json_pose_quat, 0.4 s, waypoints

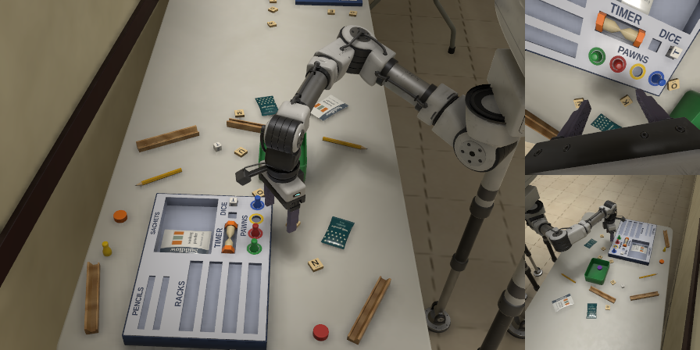R 681 121 95, 1 0 -100, 54 -84 0, 80. Base. Camera 692 1018 1056, 2 -73 -69, -100 -4 1
{"arm": {"position": [0.681, 0.121, 0.095], "rotation": [0.000, -0.960, -0.281, -0.003], "gripper": 0.080}, "base": [0.000, 0.000, 0.000]}

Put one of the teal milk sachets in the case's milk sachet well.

{"arm": {"position": [0.613, 0.106, 0.083], "rotation": [0.001, -0.902, -0.432, -0.001], "gripper": 0.074}}
